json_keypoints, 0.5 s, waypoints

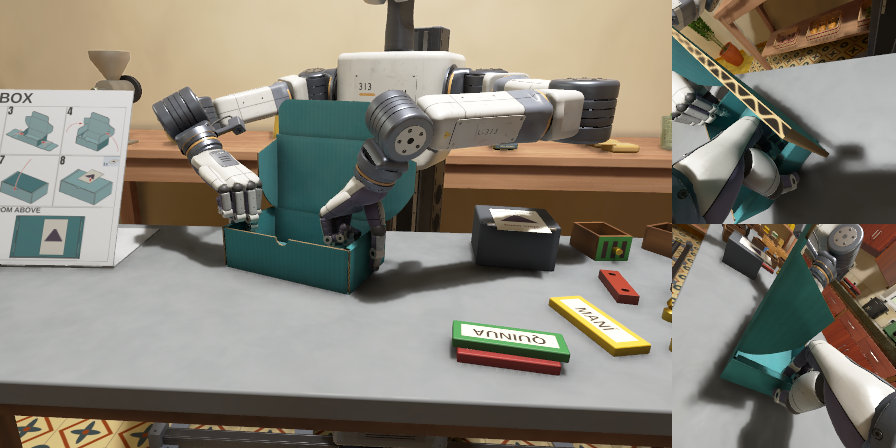R 606 -30 47, 1 11 -99, 13 99 11, 1, tips 15 34 125, 16 55 126, 7 44 74, -10 40 66, -22 40 59. L 566 163 22, 5 16 -99, 27 95 17, 23, tips 15 -21 124, 15 -73 125, 6 -44 75, -10 -40 66, -22 -39 60. Base. Camera 1151 444 287, -83 -46 -31, -49 87 1
{"right": {"points": [604.7, -42.9, 166.4, 605.1, -40.1, 46.0, 607.7, -19.8, 48.2], "thumb": [15.2, 33.6, 124.6], "index": [16.5, 54.6, 126.2], "middle": [6.6, 43.8, 73.5], "ring": [-9.7, 39.9, 66.1], "little": [-21.6, 39.5, 59.3]}, "left": {"points": [559.7, 143.8, 140.1, 572.1, 182.9, 25.3, 560.4, 142.5, 18.2], "thumb": [15.3, -20.8, 124.2], "index": [14.8, -73.1, 125.0], "middle": [6.4, -43.7, 74.8], "ring": [-9.8, -40.0, 66.0], "little": [-21.5, -39.2, 59.6]}, "base": [0.0, 0.0, 0.000]}

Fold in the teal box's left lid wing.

{"right": {"points": [608.2, -43.4, 162.4, 607.9, -40.6, 42.1, 610.4, -20.9, 44.2], "thumb": [17.2, 55.9, 115.4], "index": [20.3, 30.6, 115.5], "middle": [6.6, 44.0, 67.1], "ring": [-9.7, 39.9, 60.6], "little": [-20.8, 39.6, 54.5]}, "left": {"points": [561.1, 145.8, 123.7, 572.6, 187.3, 9.8, 561.5, 148.2, 2.0], "thumb": [16.3, -23.8, 124.2], "index": [13.0, -78.8, 126.3], "middle": [6.4, -43.8, 74.8], "ring": [-9.9, -39.9, 65.7], "little": [-21.3, -39.2, 59.7]}}
